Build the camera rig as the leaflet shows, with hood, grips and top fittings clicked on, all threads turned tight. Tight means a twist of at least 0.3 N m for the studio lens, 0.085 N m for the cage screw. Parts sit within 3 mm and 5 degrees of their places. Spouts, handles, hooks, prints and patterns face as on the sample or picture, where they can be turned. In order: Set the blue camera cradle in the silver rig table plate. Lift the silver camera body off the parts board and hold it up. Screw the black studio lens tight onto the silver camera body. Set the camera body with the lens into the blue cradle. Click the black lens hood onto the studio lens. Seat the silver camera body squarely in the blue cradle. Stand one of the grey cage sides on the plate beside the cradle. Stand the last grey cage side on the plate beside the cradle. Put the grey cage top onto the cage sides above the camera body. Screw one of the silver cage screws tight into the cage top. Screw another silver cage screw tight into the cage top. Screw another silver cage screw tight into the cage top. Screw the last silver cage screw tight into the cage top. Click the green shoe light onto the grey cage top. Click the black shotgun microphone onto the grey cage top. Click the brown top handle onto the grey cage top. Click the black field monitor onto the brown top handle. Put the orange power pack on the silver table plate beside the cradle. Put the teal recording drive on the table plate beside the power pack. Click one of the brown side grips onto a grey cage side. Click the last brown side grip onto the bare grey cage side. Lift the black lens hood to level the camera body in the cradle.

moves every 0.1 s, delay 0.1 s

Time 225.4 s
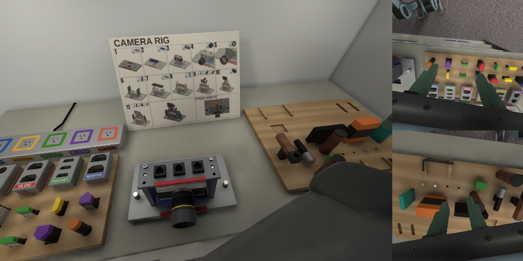C547 R624575327501600497413499451032e645519254 L414552254500600500400500497070e373516192 E473547

R532529516501518500500e482464520
R527539513501515500500e485478526
R519548509501511500500e491493527
R510548505501506500500e495502525
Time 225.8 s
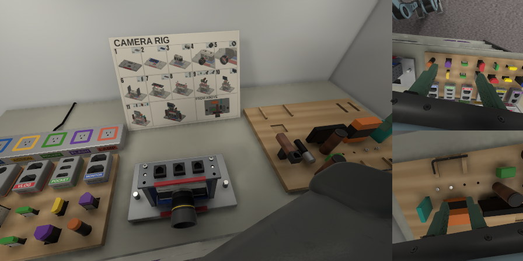C547 R638587333500600497403500477032e638504263 L414552254500600500400500497070e373516192 E473547

R504541502e497505521
R501530501500501500500e498505516
R500522500
R500512500
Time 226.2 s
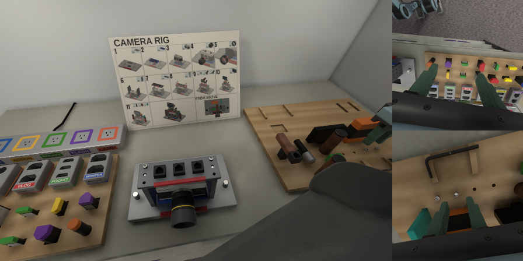C547 R641604334500600497401500483032e636506272 L414552254500600500400500497070e373516192 E473547

hold
hold
hold
R501504497500500499500
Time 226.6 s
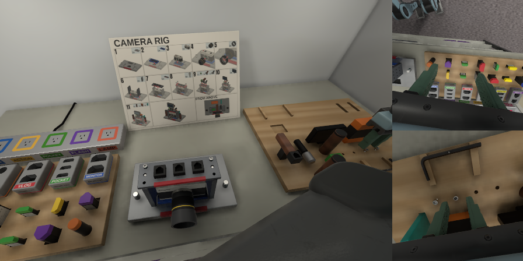C547 R641607334500600497401500483032e636507273 L414552254500600500400500497070e373516192 E473547

R503509495
R503510496
R501508498500501500500
hold
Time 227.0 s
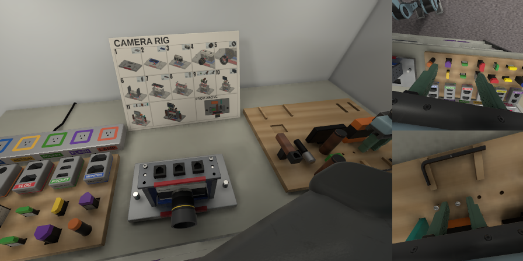C547 R642611333501600497401501483032e636508273 L414552254500600500400500497070e373516192 E473547

R500502500
R500500500
R500500500500500500468
hold
